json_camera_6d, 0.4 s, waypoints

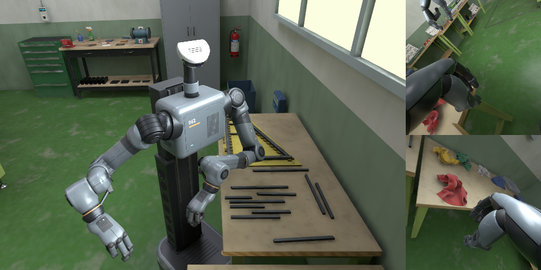R -261 365 844, 8 87 48, 78 24 -57, 41, tips 17 18 124, 26 76 125, 6 76 125, -13 41 66. L -26 341 1076, -1 88 47, 69 -33 64, 16, tips 16 -30 123, 25 -63 124, 6 -63 124, -13 -40 67. Base. Camera 909, -4 -86 -51
{"right": {"position": [-0.261, 0.365, 0.844], "rotation": [0.619, -0.421, 0.663, 0.782, 0.244, -0.574], "gripper": 0.041, "thumb": [0.017, 0.018, 0.124], "index": [0.026, 0.076, 0.125], "middle": [0.006, 0.076, 0.125], "ring": [-0.013, 0.041, 0.066]}, "left": {"position": [-0.026, 0.341, 1.076], "rotation": [-0.721, -0.330, 0.609, 0.693, -0.335, 0.639], "gripper": 0.016, "thumb": [0.016, -0.030, 0.123], "index": [0.025, -0.063, 0.124], "middle": [0.006, -0.063, 0.124], "ring": [-0.013, -0.040, 0.067]}, "base": [0.000, 0.000, 0.000]}

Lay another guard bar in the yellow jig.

{"right": {"position": [-0.261, 0.365, 0.844], "rotation": [0.619, -0.421, 0.663, 0.782, 0.244, -0.574], "gripper": 0.042, "thumb": [0.016, 0.017, 0.123], "index": [0.026, 0.076, 0.125], "middle": [0.006, 0.076, 0.125], "ring": [-0.013, 0.041, 0.066]}, "left": {"position": [-0.026, 0.341, 1.076], "rotation": [-0.724, -0.329, 0.607, 0.690, -0.333, 0.643], "gripper": 0.015, "thumb": [0.016, -0.030, 0.123], "index": [0.025, -0.063, 0.124], "middle": [0.006, -0.062, 0.125], "ring": [-0.013, -0.040, 0.066]}, "base": [0.000, 0.000, 0.234]}
